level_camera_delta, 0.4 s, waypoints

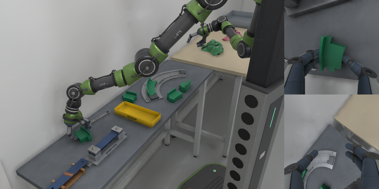R 346 677 1806, -48 80 36, 87 40 29, 70, tips 0 -44 146, 12 43 146, -12 43 146. L -323 846 1040, 18 97 17, -70 25 -67, 49, tips 0 34 145, 12 -33 147, -12 -33 147. Base. Camera 880, -1 52 86, 100 3 0

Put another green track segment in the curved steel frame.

R500500500500500500501t500500500i500500500m500500500 L501487502499499499485t500475493i500521495m500520495 B499500500
